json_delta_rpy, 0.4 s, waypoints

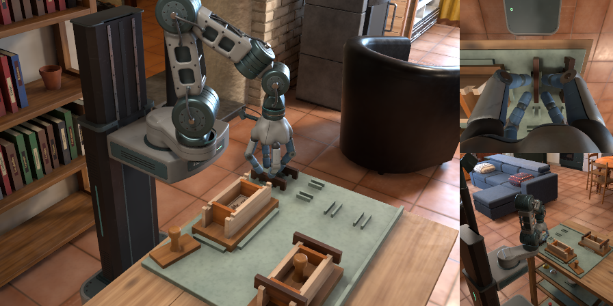R 392 32 68, 0 0 -100, 71 71 0, 33, tips 0 -26 157, 27 0 157, 0 26 157, -26 0 157. Base. Camera 951 -983 803, -48 71 -51, 82 57 2

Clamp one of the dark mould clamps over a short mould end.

{"arm": {"position": {"x": 0.0, "y": -1.4, "z": -21.5}, "thumb": {"thumb_x": 0.0, "thumb_y": -0.4, "thumb_z": -0.4}, "index": {"index_x": 0.5, "index_y": 0.0, "index_z": -0.6}, "middle": {"middle_x": 0.0, "middle_y": -0.1, "middle_z": 0.0}, "ring": {"ring_x": -0.5, "ring_y": 0.0, "ring_z": -0.3}}}
